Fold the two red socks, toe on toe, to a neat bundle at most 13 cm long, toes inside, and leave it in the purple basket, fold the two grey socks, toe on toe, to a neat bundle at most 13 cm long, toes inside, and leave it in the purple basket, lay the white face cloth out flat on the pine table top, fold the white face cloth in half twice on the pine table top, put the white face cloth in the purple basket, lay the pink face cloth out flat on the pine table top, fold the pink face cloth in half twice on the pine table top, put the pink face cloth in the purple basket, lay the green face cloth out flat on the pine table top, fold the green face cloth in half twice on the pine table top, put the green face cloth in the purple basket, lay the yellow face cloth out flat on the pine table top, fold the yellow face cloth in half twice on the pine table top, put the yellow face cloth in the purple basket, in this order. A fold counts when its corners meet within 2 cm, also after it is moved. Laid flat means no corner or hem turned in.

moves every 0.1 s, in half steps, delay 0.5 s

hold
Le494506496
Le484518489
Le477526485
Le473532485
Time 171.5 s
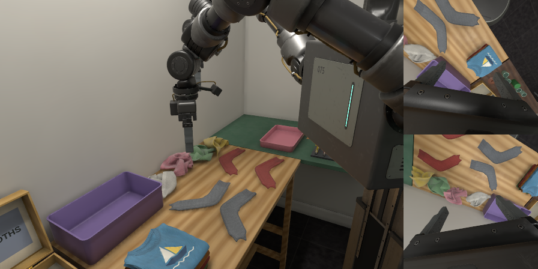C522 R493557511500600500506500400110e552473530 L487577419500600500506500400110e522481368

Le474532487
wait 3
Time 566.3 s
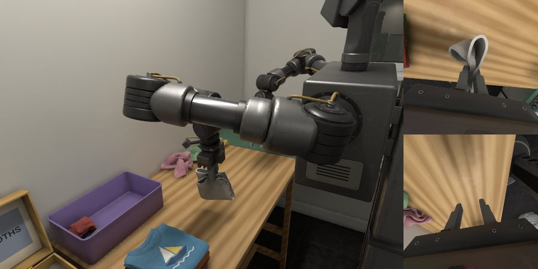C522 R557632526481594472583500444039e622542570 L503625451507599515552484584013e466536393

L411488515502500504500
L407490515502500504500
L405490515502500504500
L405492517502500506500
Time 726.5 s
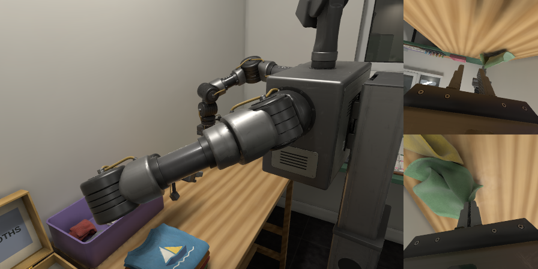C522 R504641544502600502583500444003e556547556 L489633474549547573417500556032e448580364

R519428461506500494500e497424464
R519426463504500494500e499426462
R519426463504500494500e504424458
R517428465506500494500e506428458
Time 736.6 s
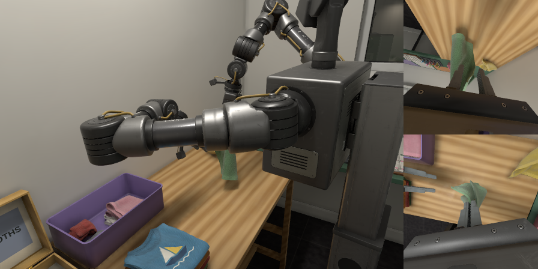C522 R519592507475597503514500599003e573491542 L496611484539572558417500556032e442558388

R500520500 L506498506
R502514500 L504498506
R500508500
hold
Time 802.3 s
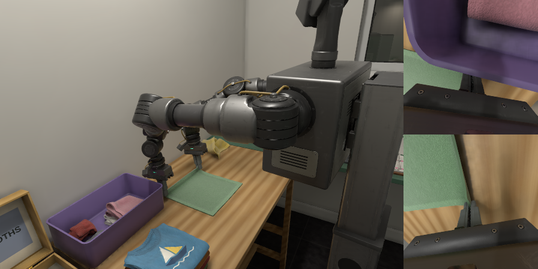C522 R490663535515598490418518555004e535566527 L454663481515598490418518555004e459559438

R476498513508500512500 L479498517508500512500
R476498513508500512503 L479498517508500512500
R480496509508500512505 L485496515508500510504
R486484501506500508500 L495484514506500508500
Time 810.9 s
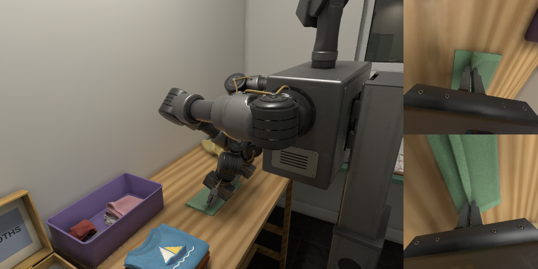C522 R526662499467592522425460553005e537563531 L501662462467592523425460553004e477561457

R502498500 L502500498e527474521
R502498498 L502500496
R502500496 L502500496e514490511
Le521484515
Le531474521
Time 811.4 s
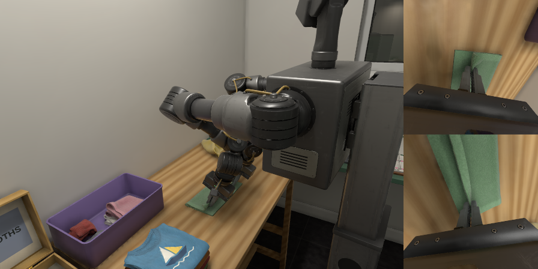C522 R526662499467592522425460553005e537563531 L500662462467592523426460553004e478559458

R502498500500500502510 L500498500500500500510e531472521
R504500500500500502506 L502498498500500500507e527480519
hold
Re510516510
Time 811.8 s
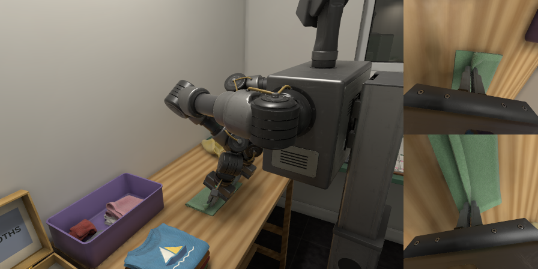C522 R527662498466592522425460553005e536563531 L501662462467592522426460553004e482555461

Re519534521 L500500500
R500500500500502500511e517534519 L502500500500500500511
R502500500e504512504
R504498496500500498513e492490496 L504498498498500500513
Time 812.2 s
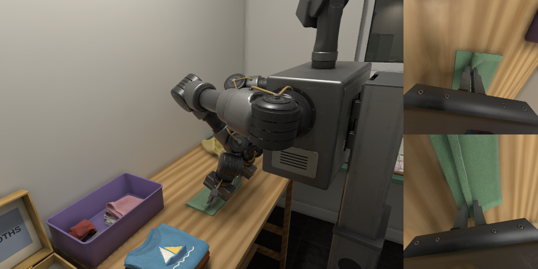C522 R527662498466591522425459553015e536563530 L501662462467592523426460553009e488551465

R508496492498500496500e492484494 L508498494498500498500e492504496
R512498490496500494500e494480496 L512498490496500494500e480506487
R516498491494500494500e496480496 L516498489496500492500e473506485
R516498489494500494504e494480496 L516498489494500492504e477506483
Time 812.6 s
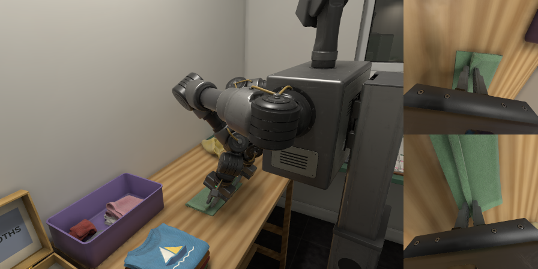C522 R527662498466591522425459553011e539568533 L501662461467592523426460553011e488550466

R518496487494500492500 L518498487494500494500e478512487
R518494489494500492500 L518494489494500492500e475506483
R516490489494500490500 L516490489494500490500e467500479
R516488491492500488500 L514488489492500488500e461496473
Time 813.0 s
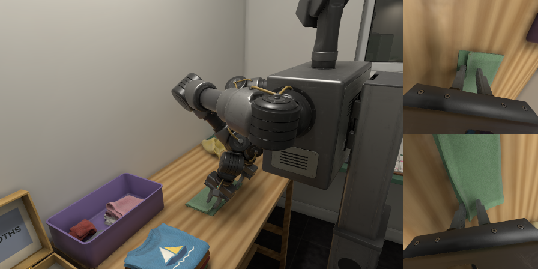C522 R529662497468592521425462554024e537566532 L503661460468592521425462554024e487551465

R514486491492500488500 L514486491492500488500e461496471
R512488492492500488503 L512488492492500490500e465502471
Le479502483
hold
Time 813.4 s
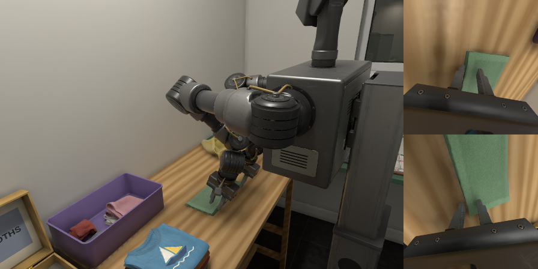C522 R532661495473595518423467555028e537563532 L506661458473595518423468555028e483552462

hold
hold
hold
hold
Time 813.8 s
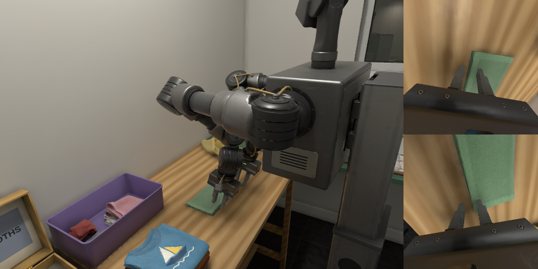C522 R535658493480597513421476556028e538560535 L509658456481597513421477557028e476551456

R505484522498502500500 L504488504496512498503e484498487
R510466546496506498500 L506474512492526496504e473492473
R513448571496508496500 L505462518490534496500e473476477
R517440583496508496500 L507458522490534496500e486462488
R517436591496506496500 L509458526490534498500e496458494
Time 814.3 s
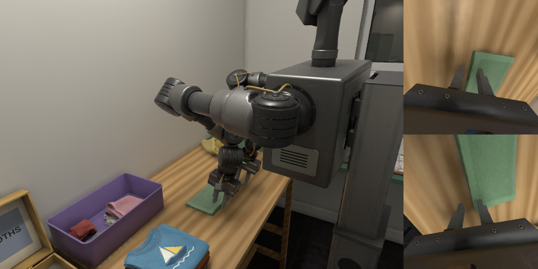C522 R535658493482597512420478556031e539560536 L509658456481597512421478557028e475552456

R515440591496506498500 L511464528490534498503e500464498
R509452586496506498500 L513476532492538496500e500474498
R503460582498508498500 L513486540494540494500e500486498
R499470580500508498500 L512494544494540494500
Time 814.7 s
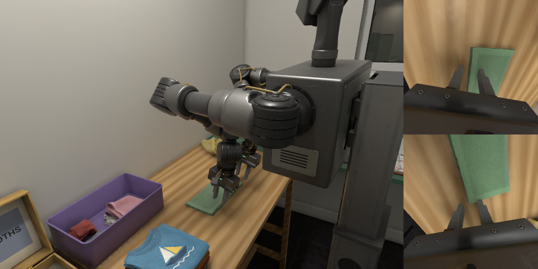C522 R537653500483598511422480559031e545554545 L510654458485598510429482568032e471550452

R497470580500506498500 L514494549494540496500
R495470580500506498500 L516492553494540496500
R497470578500506498500 L518494553492540496503
R495472578500506500500 L518496553492542494500
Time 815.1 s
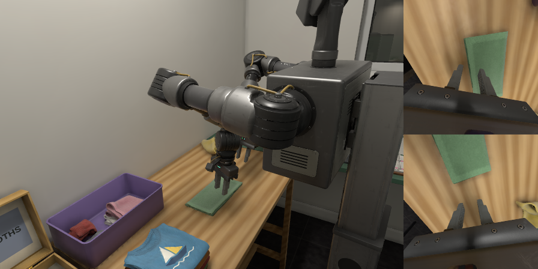C522 R539641518485598509424483563031e563541561 L512647463489599507447488584035e470543451

R493474578500506500500 L516496553494542494505
R491476580502506498500 L516496553494540494500
R491478580502506498500e536482509 L516498553494540496500
R491480582500508498500e532484507 L516502551496538498500
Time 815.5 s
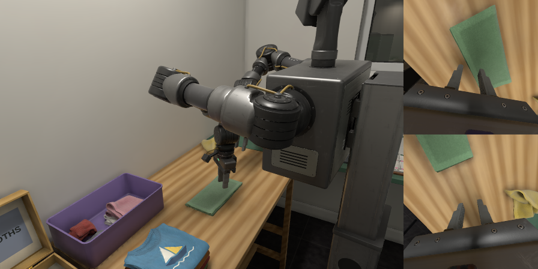C522 R539635533487599509427484566031e578536570 L515646473494600505472493596035e472541453

R489482584500508500500 L514510549496538500500
R485484586500508500500 L516516549496536502500
R483484583500508498500 L514518549496536502503
R483486585500508498500 L514520547496536502500e545528530
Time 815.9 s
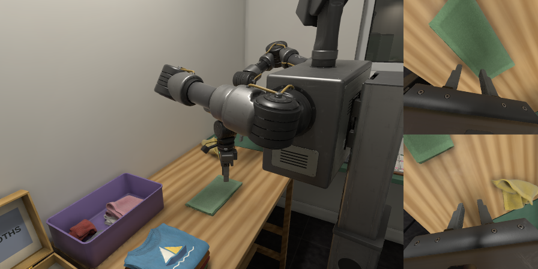C522 R538630549488599510430485569031e590533573 L518645483499600501499499600040e476541456

R483486583500508498500 L512522544496536502500e539536525
R483488579500508500500 L513524540496534502500e535544523
R481490575502506500500 L513526536498532502500e533544519
R483494569502506500500 L509530526498522502500e527546515
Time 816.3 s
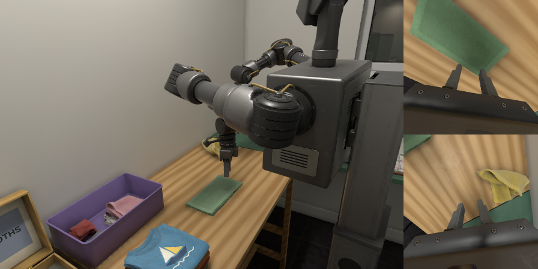C522 R536626565489599510433485573031e595531575 L521646493500600497525503597040e483542462

R486496562500506500500 L507534516498510502500e522548509
R486498554500506500500 L504536510498502502500e518542505
R486498548 L504536508e520538509
R491500536502502500500 L502534504
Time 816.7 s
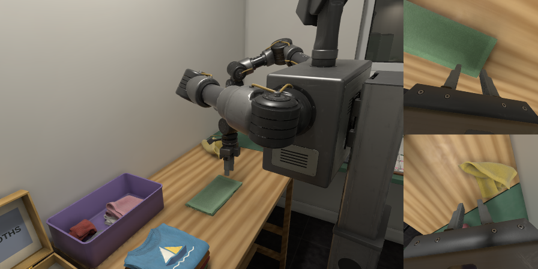C522 R532624582491599510437487577031e594531574 L524651502498600494547506588043e492548467

R493500528 L500528502
R495502520 L500524500
R495500516 L500522500
R495500514 L500520498
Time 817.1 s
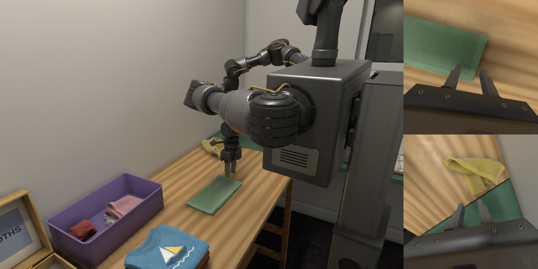C522 R529623595492599510440487579031e590531574 L525657506496600493556508583043e497557469

R496500510 L500516498
R498502506
hold
hold
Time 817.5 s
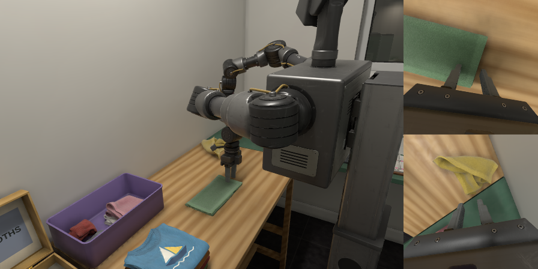C522 R528623601492599511441486579031e587533573 L526663507496600493556509583043e499562470

hold
L500504498500500500496e498512498
L498504496e494514496
L496504494e492512496
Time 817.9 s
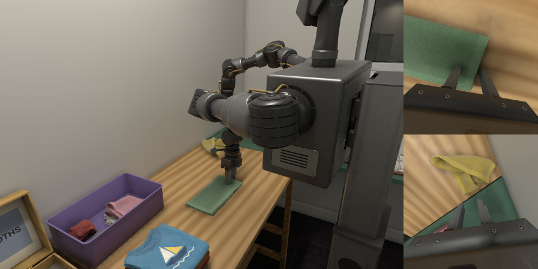C522 R527623603492599511441486579031e586533572 L526666507496600493556509583043e499564470

L496504494500500498496
L494504494
L494504494500500500496
L494504492
L494504492500500500496
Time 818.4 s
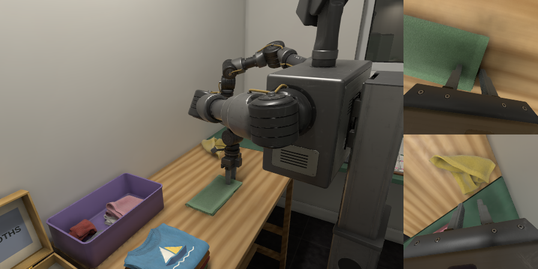C522 R527623603492599511441486579031e586533572 L525666507495600492556509583040e499565470

L492504490
L492504490502500498496
L494504492
L494504492500498500496
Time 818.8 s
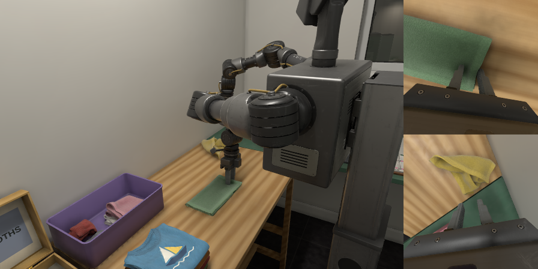C522 R527623603492599511441486579031e586533572 L525666506495600492556509582031e498565469

L494504494
L496504494500500500496
L496504496
L498504498500500500496
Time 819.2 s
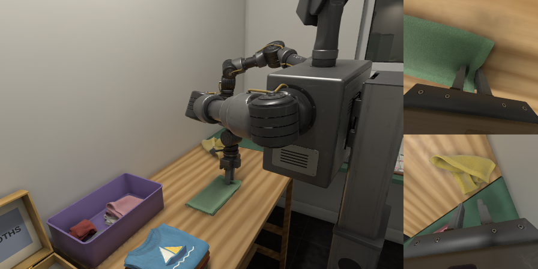C522 R527623603492599511441486579031e586533572 L524666504495600492556509582023e496565468

hold
L498504498500500500496
hold
hold
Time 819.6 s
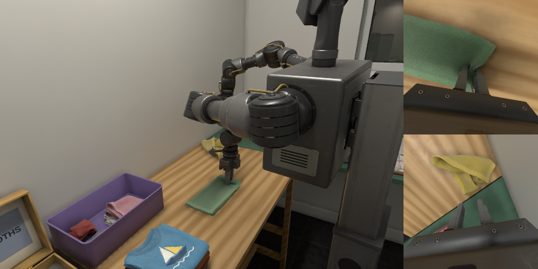C522 R527623603492599511441486579031e586533572 L523666503495600492556509583016e495565468

hold
L496496496502500498497
L492486492504500496500
L489476486506498494497
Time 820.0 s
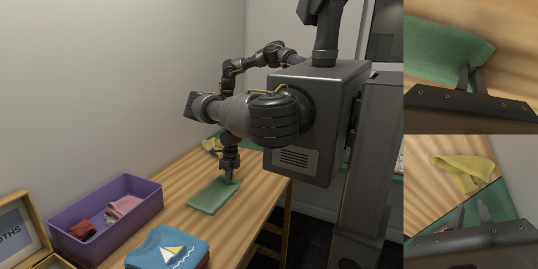C522 R527623603492599511441486579031e586533572 L523666503495600492556509583013e495565468

L487468482506498494500
L487464480506500496497
L485462477506500496500
L485462473508500494500
L479460471512500490500
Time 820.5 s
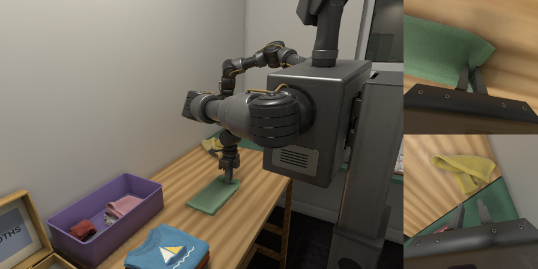C522 R527623603492599511441486579031e586533572 L523664502496600493556508582012e493564467

L477456467514500489500
L475456465516500489500
L477458463516500491500
L477464463514500491500
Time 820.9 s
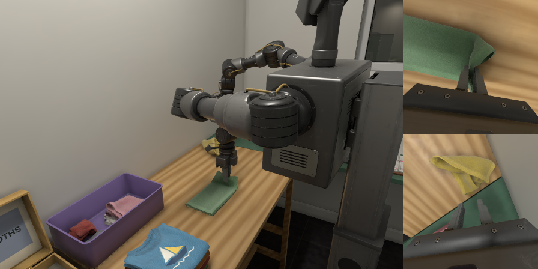C522 R527623603492599511441486579031e586533572 L520659499499600497556503583011e484559462

L477470463514500491500
L475478463512500490500
L475484463512500490500
L475490463512500490500e453500426
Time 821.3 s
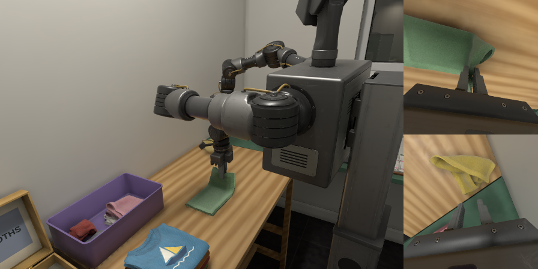C522 R527623603492599511441486579031e586533572 L516649493505600507555491583011e470555452

L473504461512500490500
L471520459514500491500
L472534457514500489500
L472540457514500491500
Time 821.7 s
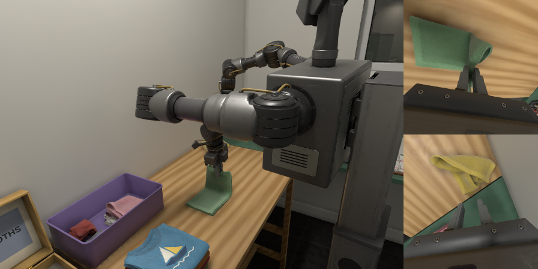C522 R527623603492599511441486579031e586533572 L511643485511598517555479581011e459553438

L475538459512500492500
L479536465508500494500
L481534471506500494500
L483530475506500496500
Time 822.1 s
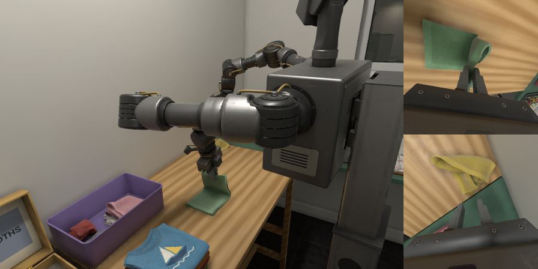C522 R527623603492599511441486579031e586533572 L506644478518595526553469579011e450555423

L487526480
L491520486
L494516490
L496514492
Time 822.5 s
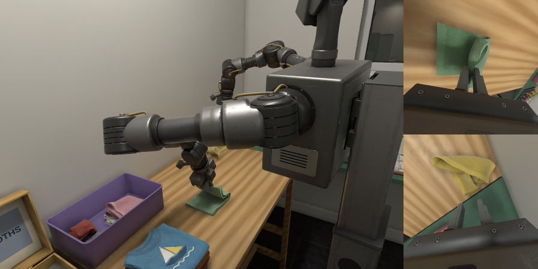C522 R527623603492599511441486579031e586533572 L501651470523591533551459576011e445565405

L496512492
L494510494
hold
hold
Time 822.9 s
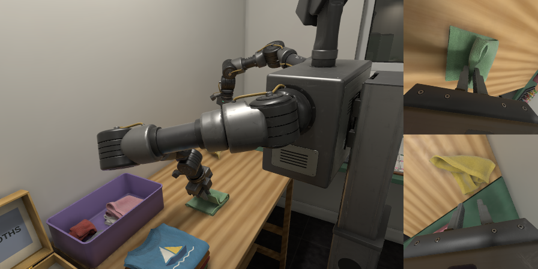C522 R527623603492599511441486579031e586533572 L498656466524590536550457575011e444570396

hold
hold
L500502498506500496500
L500504496510500492500
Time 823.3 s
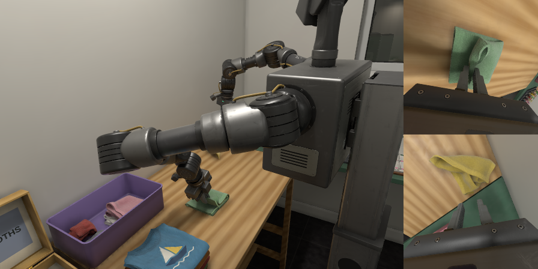C522 R527623603492599511441486579031e586533572 L497659464524590536550457575011e445572394

L498506494512500490500
L496504496512500492500
L496504496508500494500
L496500498504500498513
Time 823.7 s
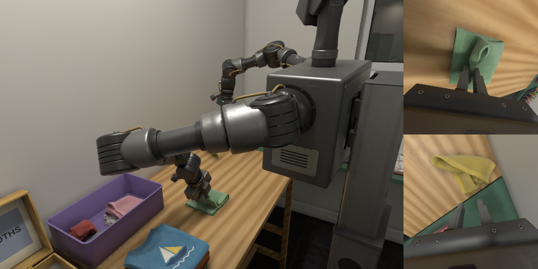C522 R527623603492599511441486579031e586533572 L497659464525590536550456575011e445572394

L496500496
L498498494500500500509
L496498490498500500500
L492498488496500502500
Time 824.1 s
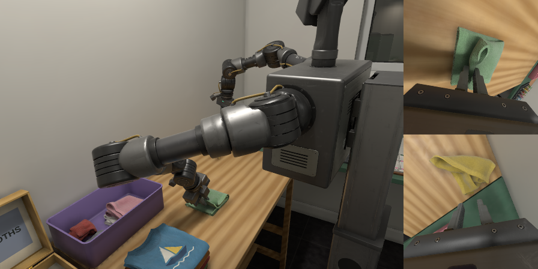C522 R527623603492599511441486579031e586533572 L497660463529585543548448571011e445575387

L489496484
L489496482496500504503e496484494
L487494482496500504500e496484492
L487494482496500504500e496482494
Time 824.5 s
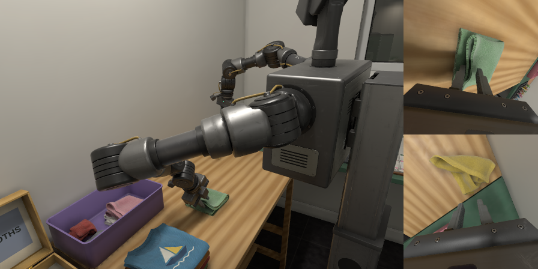C522 R527623603492599511441486579031e586533572 L496660463530585543547447570025e445575384

L489492482492500506500
L489486482488500508504
L489480484486500509500
L491476486484500509504
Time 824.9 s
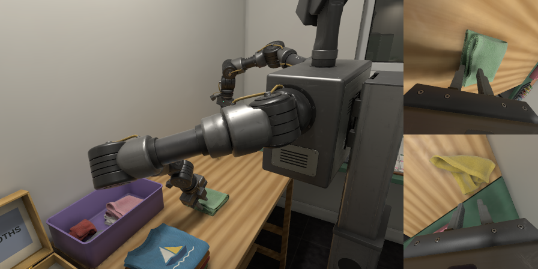C522 R527623603492599511441486579031e586533572 L494660459528587541548450572028e444573382

L496468494482500511500
L502456502480500513504
L504450506479500515500
L504454506480500513500
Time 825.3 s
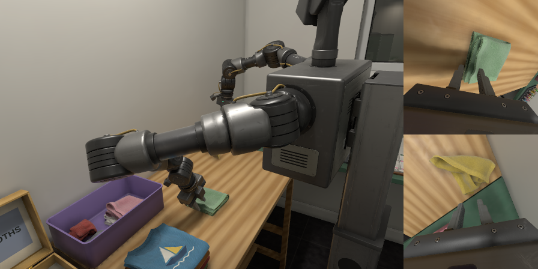C522 R527623603492599511441486579031e586533572 L491657456525590536550456575032e443569383

L502472504486500509500
hold
hold
hold
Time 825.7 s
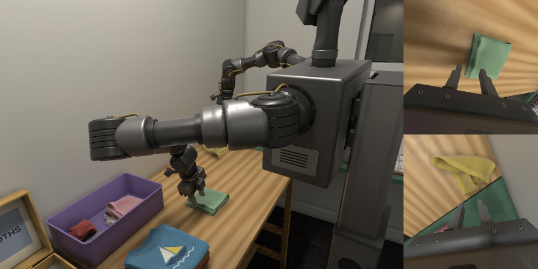C522 R527623603492599511441486579031e586533572 L491650455517595525553470579040e442561392

hold
L519500529496500502500
L536502559494500504500
L553504586492500506500e543492632
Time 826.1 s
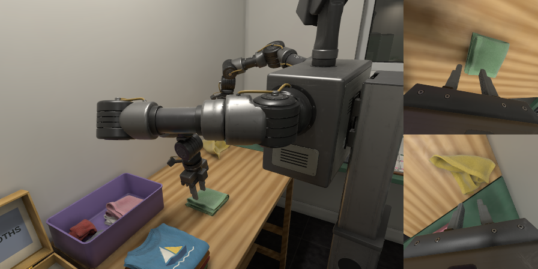C522 R527623603492599511441486579031e586533572 L491645456512598517554479581040e444553403

L557506594492500506500
L555514592492500506500
L551526582494500506500
L544536570494500504500
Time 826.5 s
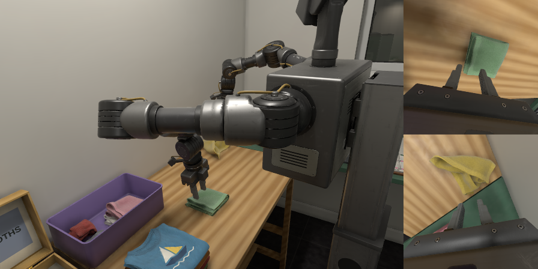C522 R527623603492599512441486579031e586533572 L493646458511598516554481582040e444553406

L536538557496500504500
L523534537
L511528518500500502500
L504524506
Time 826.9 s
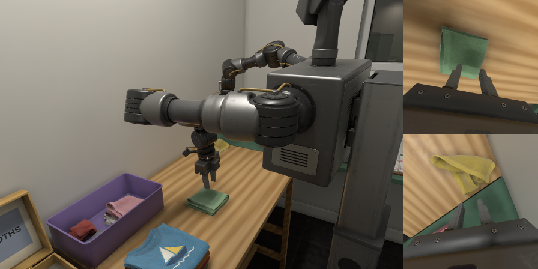C522 R527623603492599511441486580031e586533572 L503648476508599510555488583040e454553431

L502522502
L502520502
L502516502
L500510500
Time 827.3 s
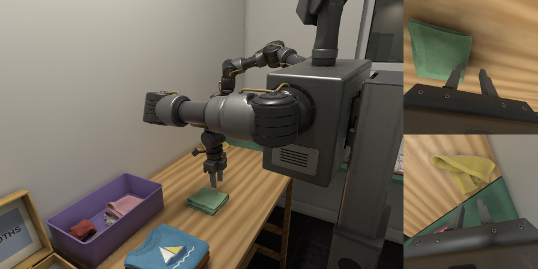C522 R527623603492599511441486579031e586533572 L510655486505600507555491583040e464558445

L498504496
L494500492
L492500490
L492500490
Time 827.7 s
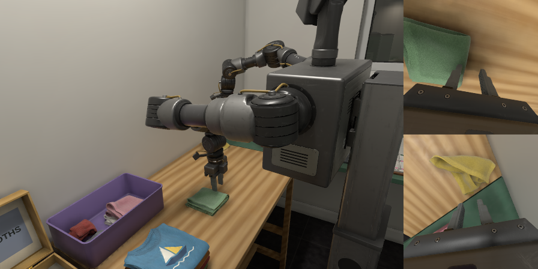C522 R527623603492599511441486579031e586533572 L510659487505600507555491583040e466562446

L496500492
L498500496
hold
hold
